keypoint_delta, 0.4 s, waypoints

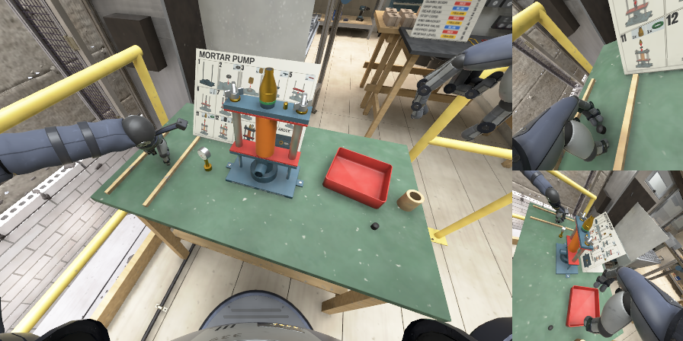R 291 178 249, 1 100 -1, -56 2 83, 54, tips 15 12 124, 24 81 125, 6 81 125, -10 40 66, -21 39 59. L -314 486 462, 0 100 0, 45 0 -89, 31, tips 15 -23 124, 24 -70 125, 6 -70 126, -10 -40 66, -21 -39 60. Base. Camera 1263, 0 77 64, 100 0 0

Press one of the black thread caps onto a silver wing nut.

R499500499504500498499500506t500500500i500500500m500500500r500500500l499501499 L500500500494500510504499491t500494500i500505500m500506500r500500500l500500500 B500500500
